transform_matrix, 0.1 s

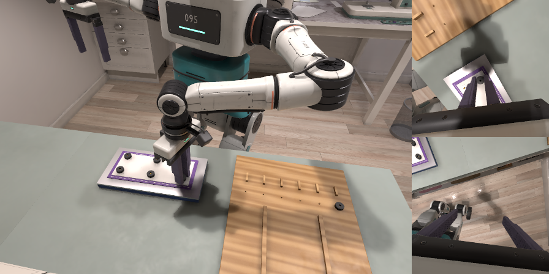R 299 -329 230, 0 0 -100, 0 -100 0, 128. L 451 181 50, 0 0 -100, 100 4 -1, 20. Base. Camera 766 479 587, -61 -42 -67, -57 82 0
right matrix: 1.000 -0.001 0.000 0.299 -0.001 -1.000 0.001 -0.329 0.000 -0.001 -1.000 0.230; gripper: 0.128
left matrix: -0.036 0.999 -0.005 0.451 0.999 0.036 -0.003 0.181 -0.003 -0.005 -1.000 0.050; gripper: 0.020
base: 0.000 0.000 0.000

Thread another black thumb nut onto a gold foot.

right matrix: 1.000 -0.001 0.000 0.299 -0.001 -1.000 0.001 -0.330 0.000 -0.001 -1.000 0.230
left matrix: -0.036 0.999 -0.004 0.451 0.999 0.036 -0.003 0.181 -0.003 -0.004 -1.000 0.050; gripper: 0.000
